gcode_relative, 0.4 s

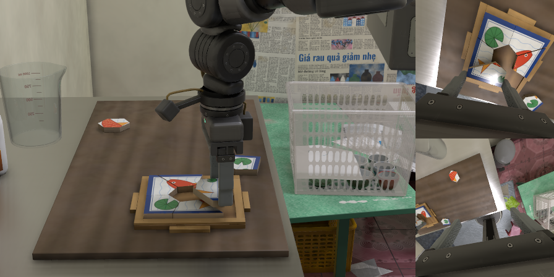R 523 -61 1253, 0 0 -100, 0 -100 0, 110. L 411 436 968, 0 0 -100, 23 -97 0, 77. Base. Camera 336 1394 1426, 9 -92 -37, -100 -10 -1

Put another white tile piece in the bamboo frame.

T2 G91 G1 X-11.3 Y0.4 Z-0.8 A0.0 B-0.2 C0.5 S67.3
